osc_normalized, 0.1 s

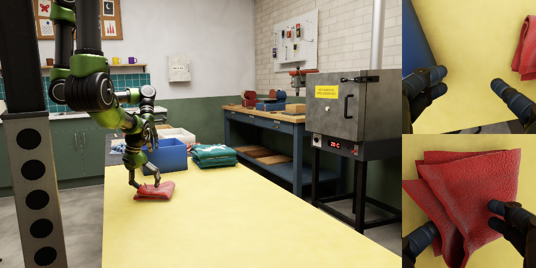R 258 -45 839, 34 -22 -91, 75 -52 41, 45, tips 0 -31 145, 12 30 147, -12 30 146. L 341 117 952, 10 -2 -100, -55 -84 -3, 52, tips 0 35 146, 12 -34 147, -12 -34 146. Base. Camera -111 -1113 1227, 49 86 -17, 86 -50 -4

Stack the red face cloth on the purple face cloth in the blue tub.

[-0.004, 0.005, 0.002, 0.000, 0.000, 0.000, 0.30, 0.000, 0.000, 0.000, 0.000, 0.000, 0.000, 0.000, 0.000, 0.000, 0.000, 0.000, 0.000, 0.000, 0.000, 0.000, 0.17, 0.000, 0.000, 0.000, 0.000, 0.000, 0.000, 0.000, 0.000, 0.000, 0.000, 0.000, 0.000]
